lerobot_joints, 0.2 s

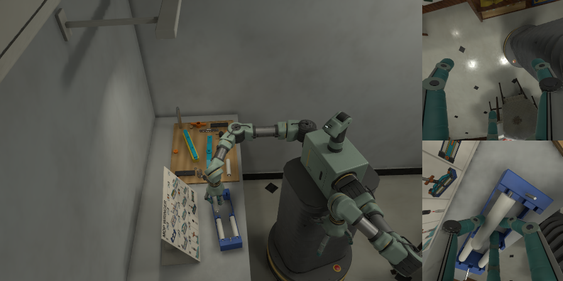R joints 90 25 -93 77 -121 103 29, 583 -135 92, 0 3 -100, -99 15 0, 27, tips 0 -24 147, 15 13 145, -16 13 145. L joints 153 76 -109 130 -108 145 -88, 253 361 329, 0 0 -100, 0 -100 0, 142, tips 0 82 147, 71 -41 147, -71 -41 147. Torso joints 304. Base. Camera 858 898 1624, -18 -68 -71, -95 31 -6
{"right_j1.pos": 89.8, "right_j2.pos": 24.9, "right_j3.pos": -93.3, "right_j4.pos": 77.1, "right_j5.pos": -120.9, "right_j6.pos": 102.9, "right_j7.pos": 28.9, "right_grip.pos": 19, "right_thumb_x.pos": 0.0, "right_thumb_y.pos": -24.0, "right_thumb_z.pos": 147.3, "right_index_x.pos": 15.0, "right_index_y.pos": 12.9, "right_index_z.pos": 145.4, "right_middle_x.pos": -15.5, "right_middle_y.pos": 13.0, "right_middle_z.pos": 145.5, "left_j1.pos": 153.1, "left_j2.pos": 76.0, "left_j3.pos": -109.5, "left_j4.pos": 130.5, "left_j5.pos": -108.2, "left_j6.pos": 145.2, "left_j7.pos": -88.3, "left_grip.pos": 100, "left_thumb_x.pos": 0.0, "left_thumb_y.pos": 82.0, "left_thumb_z.pos": 146.6, "left_index_x.pos": 71.1, "left_index_y.pos": -41.0, "left_index_z.pos": 146.5, "left_middle_x.pos": -71.1, "left_middle_y.pos": -41.0, "left_middle_z.pos": 146.5, "t1.pos": 304.4, "forward.pos": 0.0, "left.pos": 0.0, "turn_left.pos": 0.0}

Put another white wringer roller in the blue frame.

{"right_j1.pos": 88.0, "right_j2.pos": 24.3, "right_j3.pos": -93.2, "right_j4.pos": 76.6, "right_j5.pos": -121.6, "right_j6.pos": 101.1, "right_j7.pos": 29.8, "right_grip.pos": 17, "right_thumb_x.pos": 0.0, "right_thumb_y.pos": -20.3, "right_thumb_z.pos": 145.8, "right_index_x.pos": 16.5, "right_index_y.pos": 10.4, "right_index_z.pos": 145.4, "right_middle_x.pos": -16.3, "right_middle_y.pos": 10.9, "right_middle_z.pos": 145.2, "left_j1.pos": 153.1, "left_j2.pos": 76.0, "left_j3.pos": -109.4, "left_j4.pos": 130.5, "left_j5.pos": -108.2, "left_j6.pos": 145.1, "left_j7.pos": -88.2, "left_grip.pos": 100, "left_thumb_x.pos": 0.0, "left_thumb_y.pos": 82.0, "left_thumb_z.pos": 146.6, "left_index_x.pos": 71.1, "left_index_y.pos": -41.1, "left_index_z.pos": 146.5, "left_middle_x.pos": -71.1, "left_middle_y.pos": -41.0, "left_middle_z.pos": 146.5, "t1.pos": 304.4, "forward.pos": 0.0, "left.pos": 0.0, "turn_left.pos": 0.0}
